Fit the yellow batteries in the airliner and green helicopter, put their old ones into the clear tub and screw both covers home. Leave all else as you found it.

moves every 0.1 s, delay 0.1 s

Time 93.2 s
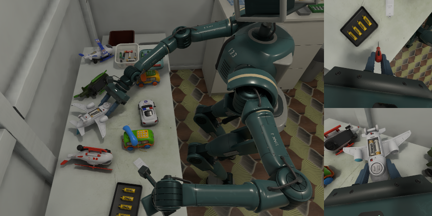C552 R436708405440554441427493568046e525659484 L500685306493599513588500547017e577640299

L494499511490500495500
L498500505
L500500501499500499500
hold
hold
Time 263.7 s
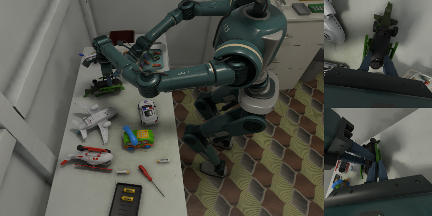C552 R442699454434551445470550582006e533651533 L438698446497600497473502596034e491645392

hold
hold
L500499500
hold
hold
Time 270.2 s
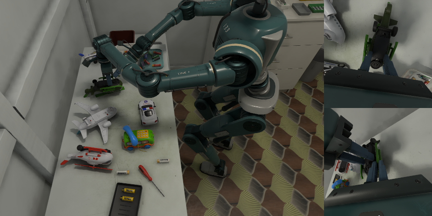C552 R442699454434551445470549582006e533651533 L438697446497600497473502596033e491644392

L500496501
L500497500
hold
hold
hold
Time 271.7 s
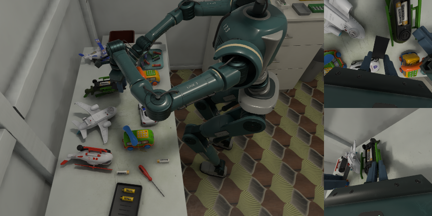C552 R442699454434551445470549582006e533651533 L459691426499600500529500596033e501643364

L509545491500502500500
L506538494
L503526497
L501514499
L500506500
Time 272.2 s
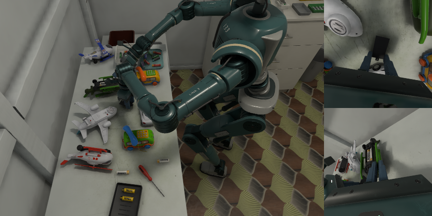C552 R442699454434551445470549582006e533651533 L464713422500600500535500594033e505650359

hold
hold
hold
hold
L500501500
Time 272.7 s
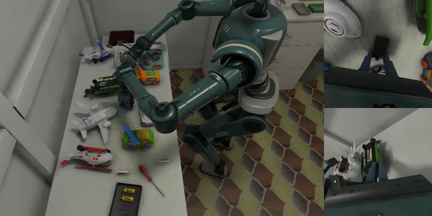C552 R442699454434551445470549582006e533651533 L464714422500600500535500594033e505651359

L500503500
L500504501
L500504501
L500505500
L500504500
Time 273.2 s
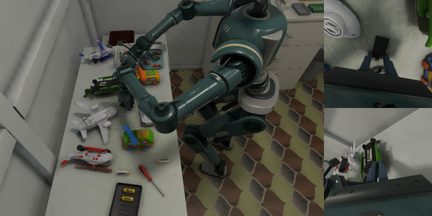C552 R442699454434551445470549582006e533651533 L464716422500600500535500594033e505651359

L500500500
hold
hold
hold
hold
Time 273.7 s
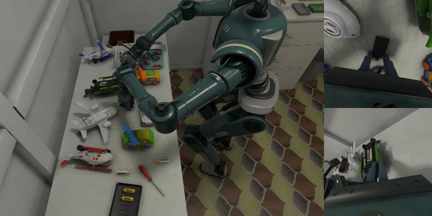C552 R442699454434551445470550582006e533651533 L464716422500600500535500594033e505651359

hold
L500500500500500500514
L500500500500500500510
hold
hold
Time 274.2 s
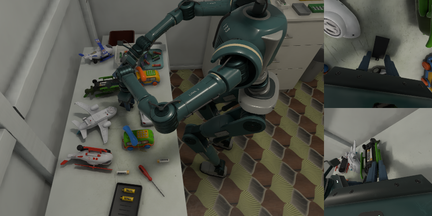C552 R442699454434551445470549582006e533651533 L464716422500600500535500594043e505651359

hold
hold
L500492500
L500481500
L500467499
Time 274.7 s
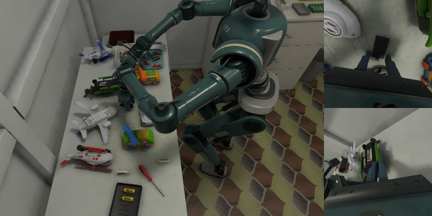C552 R442699454434551445470549582006e533651533 L464713422500600500535500594043e505650359

L500455498
L502451491500501500500
L504454482500502500500
L508466468500506499500
L511480455500510499500
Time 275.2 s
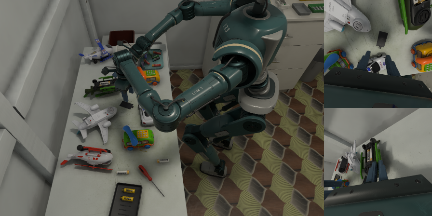C552 R442699454434551445470549582006e533651533 L466689416500600500538500593043e510642352

L512491446500513500500
L513498442499515500500
L513500441499516500500
L513500441500517500492
L514500441500517500500
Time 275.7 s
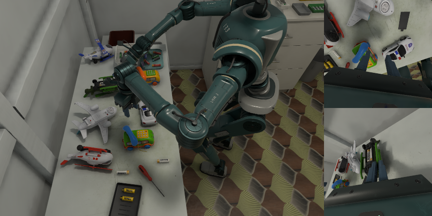C552 R442699454434551445470549582006e533651533 L473686385500600500561500579043e532637335

L513500441499517500487
L513501442499517500500
L513505444500516500500e534493490
L511515451499512500500e528497493
L509525460499508500500
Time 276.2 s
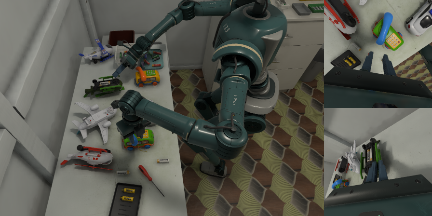C552 R442699454434551445470549582006e533651533 L481688353500600500583500557028e553633328

L506533472500505500500
L504535483
L502526492499500500500
L501515497
L500506500
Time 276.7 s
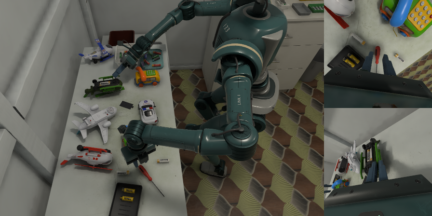C552 R442699454434551445470549582006e533651533 L483703342500600500586500551028e555632327

hold
hold
L501502499500497500500
L502505498500493500500
L503510496500491500500
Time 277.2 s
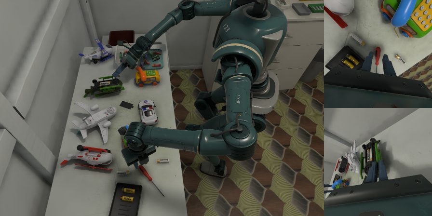C552 R442699454434551445470549582006e533651533 L484705342500600500584500554028e555631327

L503514496501490500500
L502517497501492500500
L501518498500495500500
L501514500
L501510500
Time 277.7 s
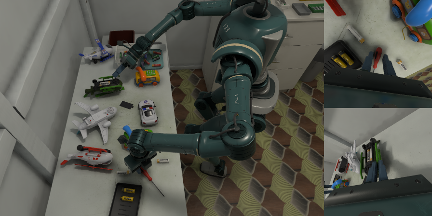C552 R442699454434551445470549582006e533651533 L485712341500600500576500565028e554631328

L500506500
hold
hold
L500500500500500500497
hold
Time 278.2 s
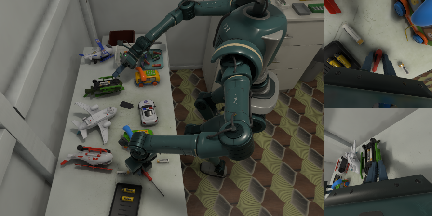C552 R442699454434551445470549582006e533651533 L485715341500600500576500565028e553632328

hold
L500500500500500500497
hold
L500500500500500500497
hold
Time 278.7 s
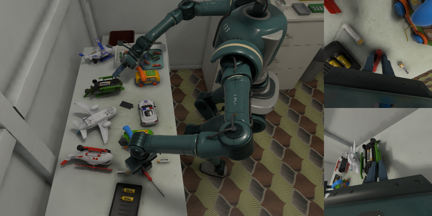C552 R442699454434551445470549582006e533651533 L485715341500600500576500565019e553632328

L500500500500500500497
hold
hold
hold
hold
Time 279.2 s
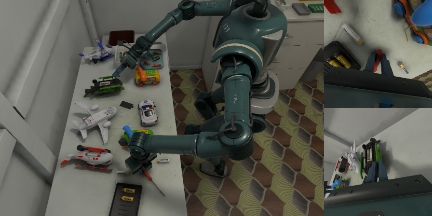C552 R442699454434551445470549582006e533651533 L485715341500600500576500565018e553632328

L500494500
L500486500
L500475500
L499464500e512500498
L499454500e512502498
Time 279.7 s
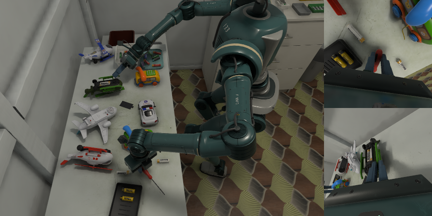C552 R442699454434551445470549582006e533651533 L485709341500600500576500565018e555631327

L500448500500500501500
L500450501504502503500
L500457501509505506500
L499472501516507512500
L499486502524508517500
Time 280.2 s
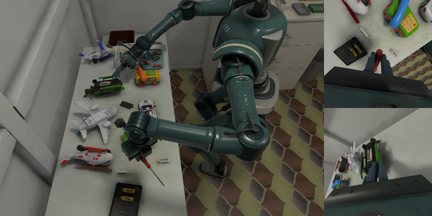C552 R442699454434551445470550582006e533651533 L485683341494600507578500563018e562631327

L499494502529505520500e535515500
Re500501500 L499498502532502522500e532525501
L499500502533500522500
L498500503533500522500
L497502504533500522500e511542507
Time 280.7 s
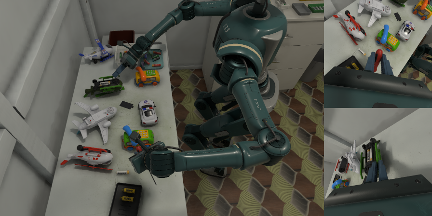C552 R442699454434551445470549582006e533652533 L484679342458567561583500556018e581644328

L497503505533500522500e503548509
L497503505531500521500e498548512
L498503503529500519500
L501504500522500515500
L503505496514500509500
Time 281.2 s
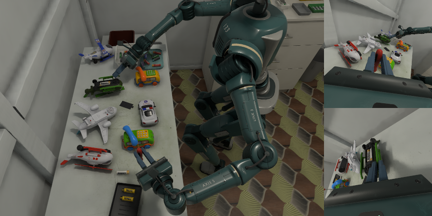C552 R442699454434551445470549582006e533652533 L483680344444507582583500556018e580665333

L505505493507500504500
L506506492
L506506491499500499500
L506507491496500497500
L506508491490500494500
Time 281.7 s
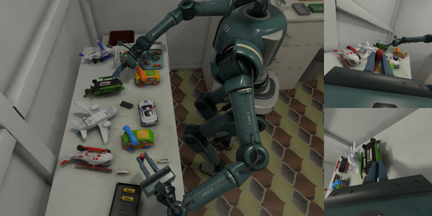C552 R442699454434551445470549582006e533651533 L485682340444491582583500556018e578671335

L506509491485500490500
L505506491482500487500
L505506491479500486500
L505506492477500486500
L505506492477500485500
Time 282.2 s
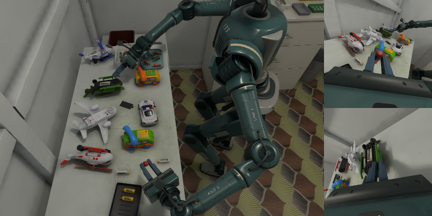C552 R442699454434551445470549582006e533652533 L489687335446530578582500557018e582655330

L506506492478500485500
L505506492478500485500e500475496
L503505494478500486500e498477497
L501502497478500486500
L497496505478500485500
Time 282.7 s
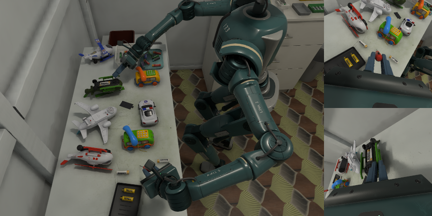C552 R442699454434551445470549582006e533651533 L491690331461573556582501557017e582640328

L492491513478500485500
L488489518479500485500
L486490521479500485500
L486492522479500486497
L487495520481500488500e461503501
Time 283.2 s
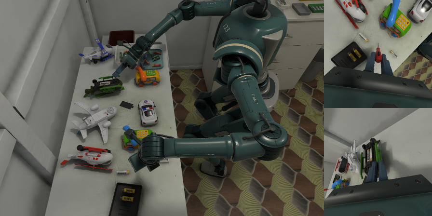C552 R442699454434551445470549582006e533651533 L487686338484596523583500556017e570629327

L490497515486500491500e468507502
L493498510491500494500
L497499504496500497500
hold
hold
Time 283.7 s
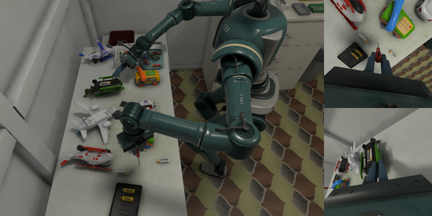C552 R442699454434551445470550582006e533652533 L482684345500600500583500556017e555630328

hold
L500503501
L500506501
L499510501
L499515501
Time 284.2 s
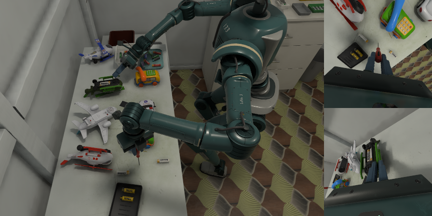C552 R442699455434551445470549582006e533651533 L482684346499600500583501556017e555630328

L499517501
L499516501
L499513501500500499500
L500509500
hold
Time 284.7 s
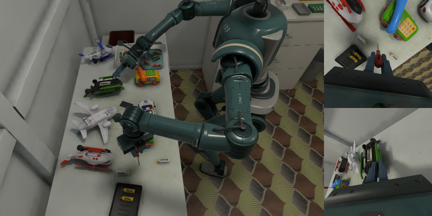C552 R442699455434551445470549582006e533652533 L481689346499600500583500556017e554630328

hold
hold
L500505500500500500491
L501505500500500500491
L501504499500500499491
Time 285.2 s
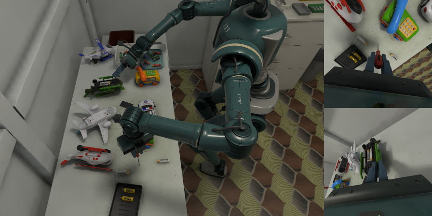C552 R442699455434551445470549582006e533652533 L481690347499600500583501556017e554630328

hold
L500504500
hold
hold
hold
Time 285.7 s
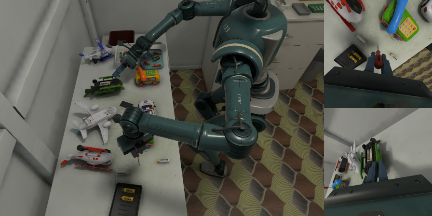C552 R442699454434551445470549582006e533652533 L481690346500600500583500556017e554630328

L500495500
L500484500
L500466501
L499454504
L494453512
